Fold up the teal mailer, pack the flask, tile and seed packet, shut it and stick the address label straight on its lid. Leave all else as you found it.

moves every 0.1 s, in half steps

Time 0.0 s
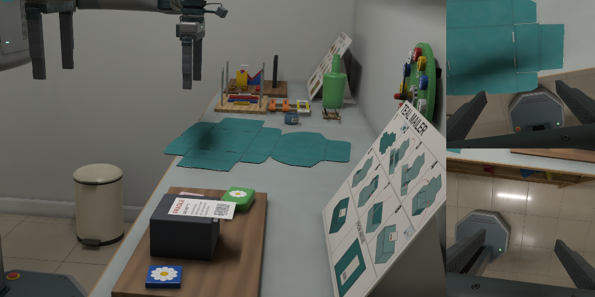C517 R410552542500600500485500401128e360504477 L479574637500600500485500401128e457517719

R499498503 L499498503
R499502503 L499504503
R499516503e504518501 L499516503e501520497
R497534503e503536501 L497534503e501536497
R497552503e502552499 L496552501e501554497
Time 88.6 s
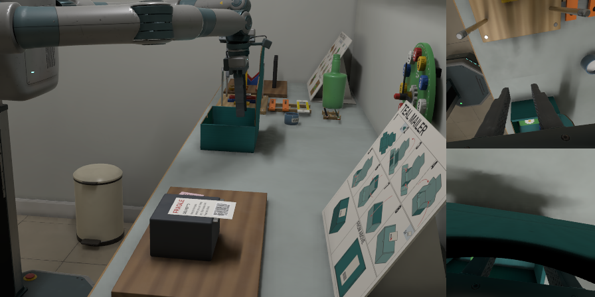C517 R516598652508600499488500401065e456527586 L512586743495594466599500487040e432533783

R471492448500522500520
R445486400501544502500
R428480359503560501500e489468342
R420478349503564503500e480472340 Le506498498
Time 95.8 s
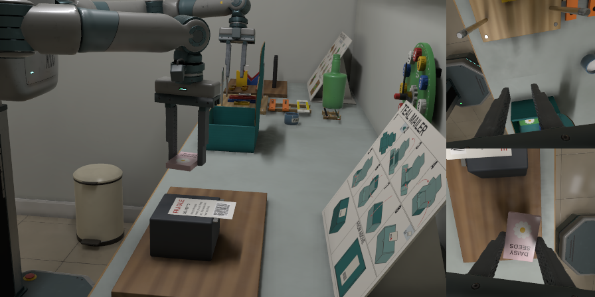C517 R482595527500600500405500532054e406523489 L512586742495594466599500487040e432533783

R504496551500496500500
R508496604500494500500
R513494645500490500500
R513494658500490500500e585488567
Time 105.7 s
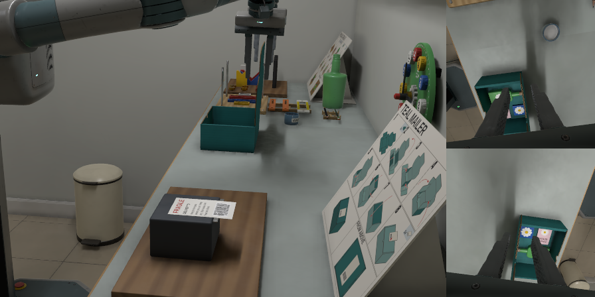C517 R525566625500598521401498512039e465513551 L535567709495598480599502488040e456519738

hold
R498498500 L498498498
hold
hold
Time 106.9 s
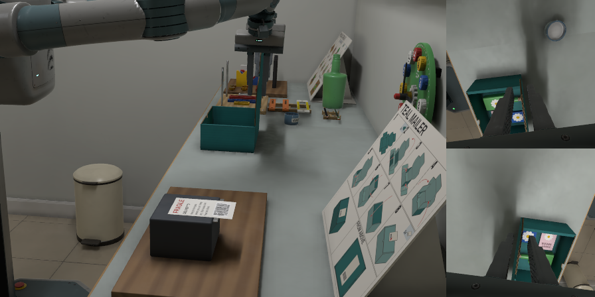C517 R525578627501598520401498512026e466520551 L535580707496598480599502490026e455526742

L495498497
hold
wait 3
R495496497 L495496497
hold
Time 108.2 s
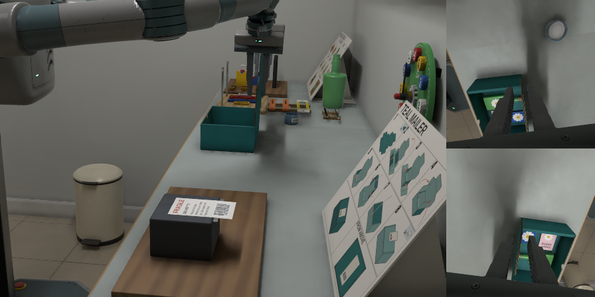C517 R525578627501598521401498512015e466520551 L534579707496598480600502490024e455526742

hold
hold
R494498499502508498500 L493498497500494498500
R488498500500522498500 L486498498500482498500
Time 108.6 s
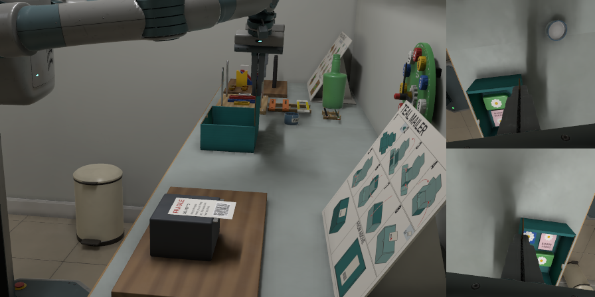C517 R525578627501598521401498513002e466520551 L534579707497598480600502491002e454526743

R478498502501542494500 L473498498499462496500
R468498505500562490500e490478467 L461498496499442492500
R461500511502576488500e489470469 L448500492496426488500
R458502515504586485500 L441504488494416487500
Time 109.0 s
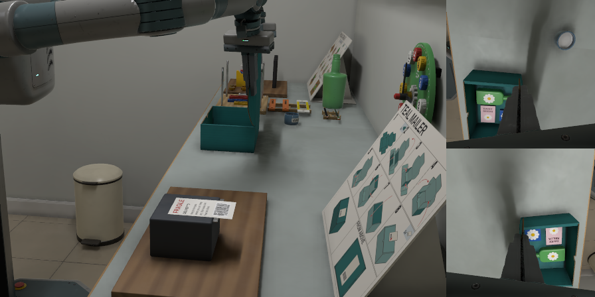C517 R521578628512598518410503543002e464516545 L529580707508598480598497520002e446527755

R459502519506592485500 L442504481492410487500
R463504522508594487500 L445506475490406489500
R468504526508594488500 L450506470488406492500e465500534
R472504527510594488500 L456506465487406492500e479498520
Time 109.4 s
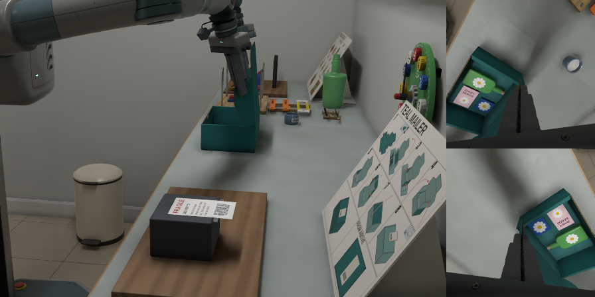C517 R514579632529595510446507584002e463510546 L520581703526595484573492568002e436529766

R474506529512592486500 L459508462484410490500e484502515
R474508529513588482500 L461512460482414487500
R474510527512578478500 L463516464481424481500
R472514525512564476500 L466518469480436475500
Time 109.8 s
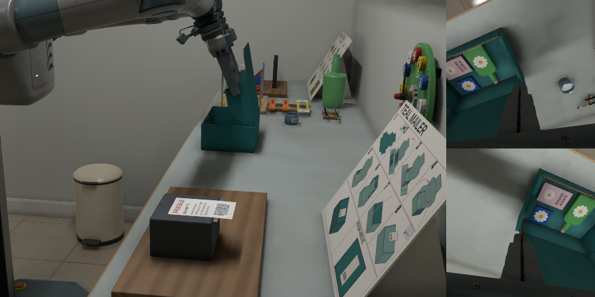C517 R510581637541591499495504600002e464507555 L514583697540591492529496596002e433530769

R468520517510546474500 L468526479482456466500
R465528512506526473500 L468534489484476456500
R463534506501510471500 L467542497487490449500
R462540504498502474500 L468548501491498449500
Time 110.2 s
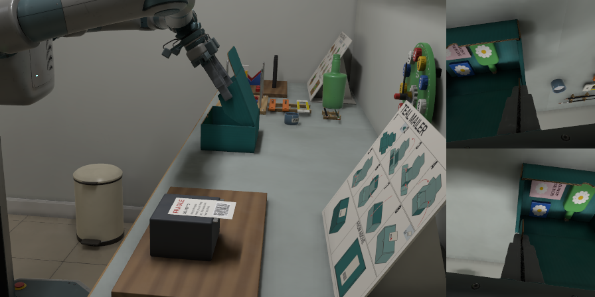C517 R505585640557582493515498599002e465508562 L509588695564577494509501600002e426537774

R466540504498500476500 L472548501492500455500
R474536502499500480500 L478546500494500463500e455556524
R482528501500500486500 L484536499496502474500
R488518500
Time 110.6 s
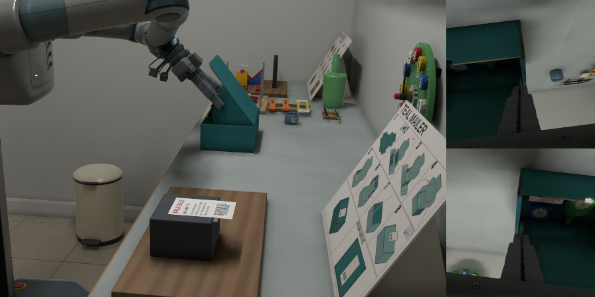C517 R501591640570571492515497599002e466511568 L505594695583556491509502600002e417548779

R494508499 L494516499
hold
hold
hold
R496502499501500506540
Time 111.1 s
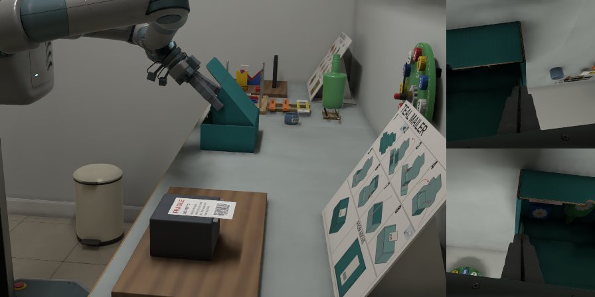C517 R500591640571570491515497599002e466512569 L505595695584553491510502600002e416549779

R498502498501500506540
R498502498501500506540
R499498496501500504519
L496508499
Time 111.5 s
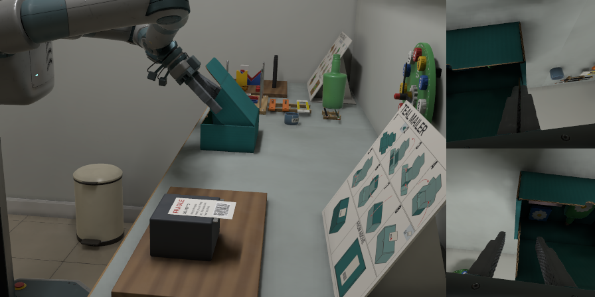C517 R500592640569572491515497599056e466512568 L505595695584553491510502600002e416549779

hold
R481480497500496502500
R449446496499492504500
R431422475496474511500e480432442
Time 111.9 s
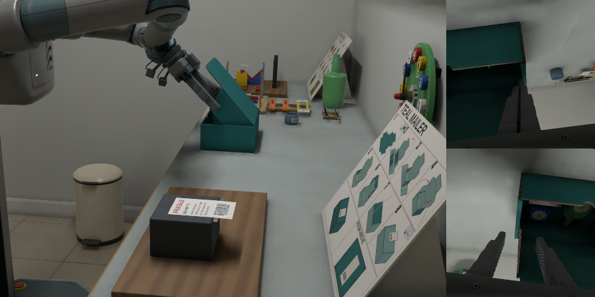C517 R498589640568573493513498599056e465510567 L505595695584553491510502600002e416549779

R433420440492450524500
R454424420487430533500e450420322
R477422433484422535500e442426333
R495416458481422534500e443436378
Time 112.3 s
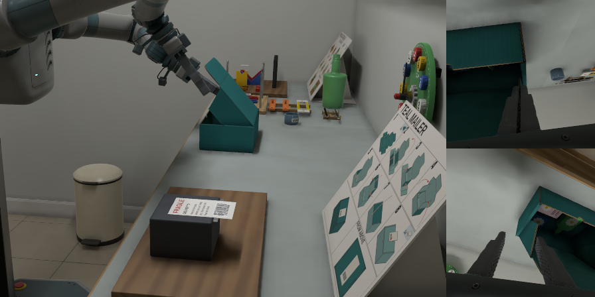C517 R489576630556582509479504598056e458496543 L505595695583554490510502599002e416549779

R508410488479424530500
R517406507478426526500
R526414524473424523500
R536438555467416520500
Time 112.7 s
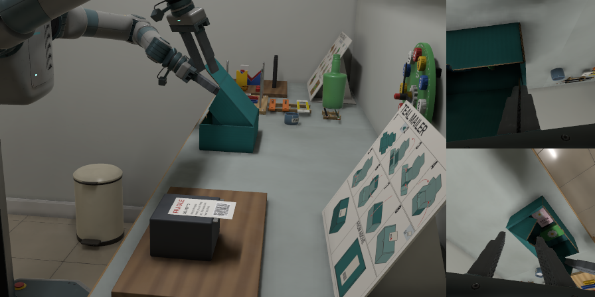C517 R492561630536592517438510578056e453489535 L504595695583554490510502599002e416549779

R543466588460410515500
R549488613455406512500
R549502626455408508500
R546516630460418505500
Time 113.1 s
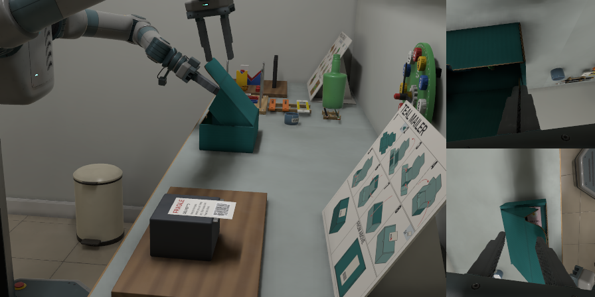C517 R500557647520598508407516532056e459491561 L504595695583554490510502599002e416549779

R534526618470436503500
R511530579482462501500
R490530538491482497500
R473534509499494494500
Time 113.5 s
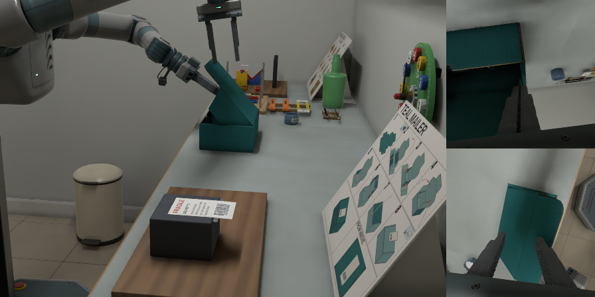C517 R503562663516599499401516502056e460496584 L504595695583554490511502599002e416549779

R467540499501498494500
R469548499501500494500
R476556500499500494500
R488560500498500490500
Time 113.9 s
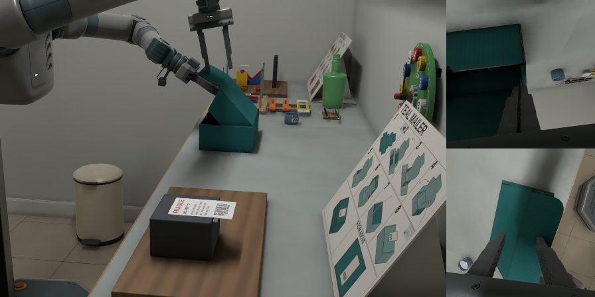C517 R498568663520598500402520502056e461498582 L504596695583554490510502599002e416549779

R498558498500500490500
R506544497
R505526495
R501504496
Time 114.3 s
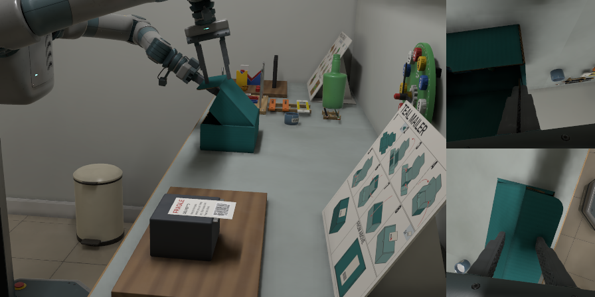C517 R498576664523597500403523502057e462500581 L505596695583555491510502599002e417549779

R497490496
R497478496498500500500
R497474496
R498480498500500502500
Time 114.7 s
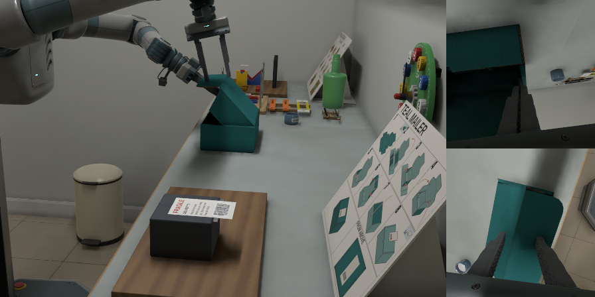C517 R498573664523597500403523502056e462499581 L505596695583555491510501599002e417549779

R498490498500500500500
hold
hold
L498502498499500504528
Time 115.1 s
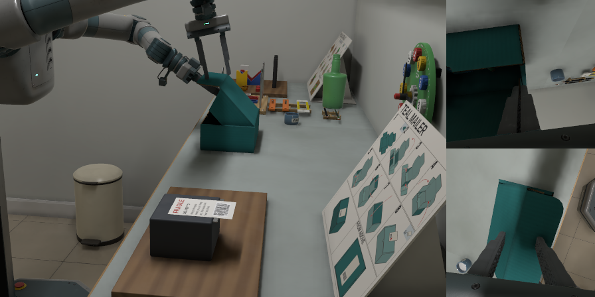C517 R498572664522597500403522502056e461498581 L505596695583555491510502599002e416549779

hold
R499500496
hold
L488498498
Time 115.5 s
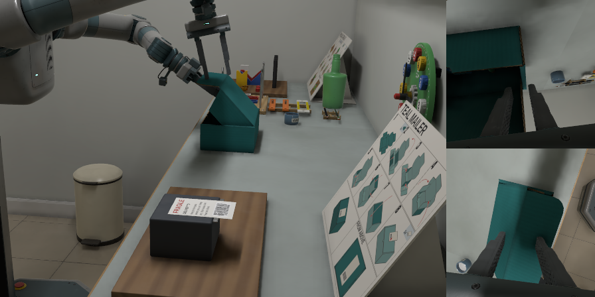C517 R498572664522597500403522502056e461498581 L505596696582556490510502599030e416549779

L453502500
L431502512
L443494546
L480484574499500504500
